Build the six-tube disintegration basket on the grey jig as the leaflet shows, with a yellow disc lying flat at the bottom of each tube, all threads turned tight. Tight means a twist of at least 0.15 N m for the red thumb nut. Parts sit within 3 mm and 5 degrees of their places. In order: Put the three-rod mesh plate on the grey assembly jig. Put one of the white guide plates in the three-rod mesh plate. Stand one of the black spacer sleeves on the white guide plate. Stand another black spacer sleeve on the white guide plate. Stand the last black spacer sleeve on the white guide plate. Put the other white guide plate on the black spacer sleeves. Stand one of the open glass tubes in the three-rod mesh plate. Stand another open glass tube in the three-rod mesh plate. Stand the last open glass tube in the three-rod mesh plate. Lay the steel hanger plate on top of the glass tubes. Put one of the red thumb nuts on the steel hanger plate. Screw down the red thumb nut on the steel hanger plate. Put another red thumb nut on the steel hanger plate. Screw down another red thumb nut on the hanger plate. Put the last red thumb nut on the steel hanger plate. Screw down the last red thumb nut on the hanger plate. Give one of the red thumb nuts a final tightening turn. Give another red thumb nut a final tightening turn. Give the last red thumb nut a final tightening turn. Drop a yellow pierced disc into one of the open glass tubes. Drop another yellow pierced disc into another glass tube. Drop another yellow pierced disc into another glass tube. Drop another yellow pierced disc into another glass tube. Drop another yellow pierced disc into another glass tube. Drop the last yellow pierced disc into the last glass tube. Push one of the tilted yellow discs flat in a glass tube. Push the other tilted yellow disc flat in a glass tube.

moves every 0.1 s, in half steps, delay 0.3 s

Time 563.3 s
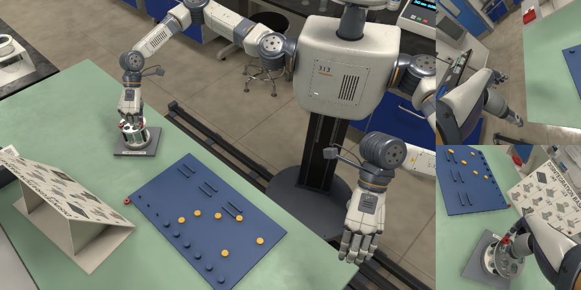C548 R415723480499600499487499401007t515531625i515562626m507545570r490541562l478541556e472656561 L564697350500600500537500593096t515512623i521394624m504394625r487393622l472396602e649683380

Rt486506500i512495500
Rt491507500i508494500
Rt499509500i501492499
Rt507511499i496489497
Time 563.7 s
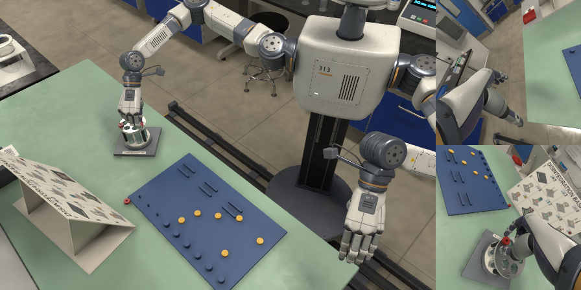C548 R415723480499600499487499401010t507529624i523563626m507545570r490541562l478541556e472656561 L564697350500600500537500593096t515512623i521394624m504394625r487393622l472396602e649683380

Rt510512498i494488496
Rt511507499i495492497
hold
Rt511507498i496492497
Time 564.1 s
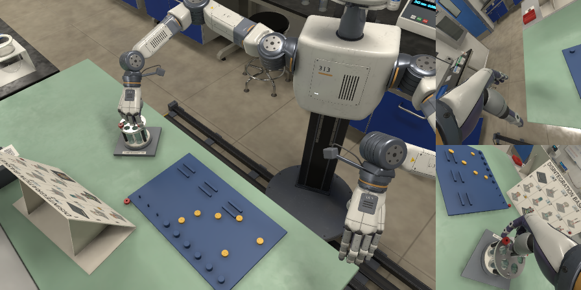C548 R415723480499600499487499401000t504537624i527556625m507545570r490541562l478541556e472656561 L564697350500600500537500593096t515512623i521394624m504394625r487393622l472396602e649683380

Rt511509497i496491496
Rt511510497i495491496
Rt511511497
Rt511512496i496489496
